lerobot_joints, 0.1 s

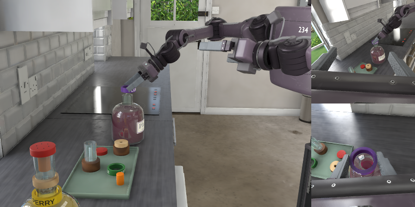R joints 52 85 -57 117 -39 -33 -68, 574 -385 1133, 78 -11 -62, -15 -99 -1, 56. L joints 22 35 9 123 -70 14 -135, 472 92 1323, 34 -94 -7, -89 -29 -34, 110. Torso joints 851. Camera 943 849 1441, -35 -89 -28, -93 36 1
{"right_j1.pos": 51.6, "right_j2.pos": 85.1, "right_j3.pos": -57.4, "right_j4.pos": 116.9, "right_j5.pos": -39.1, "right_j6.pos": -33.3, "right_j7.pos": -67.6, "right_grip.pos": 51, "left_j1.pos": 22.2, "left_j2.pos": 35.0, "left_j3.pos": 8.6, "left_j4.pos": 122.9, "left_j5.pos": -69.9, "left_j6.pos": 13.7, "left_j7.pos": -135.0, "left_grip.pos": 100, "t1.pos": 851.5}

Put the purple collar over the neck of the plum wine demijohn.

{"right_j1.pos": 51.0, "right_j2.pos": 86.8, "right_j3.pos": -57.7, "right_j4.pos": 117.1, "right_j5.pos": -37.5, "right_j6.pos": -32.0, "right_j7.pos": -68.2, "right_grip.pos": 47, "left_j1.pos": 22.3, "left_j2.pos": 35.0, "left_j3.pos": 8.5, "left_j4.pos": 122.8, "left_j5.pos": -69.9, "left_j6.pos": 13.7, "left_j7.pos": -135.0, "left_grip.pos": 100, "t1.pos": 851.5}
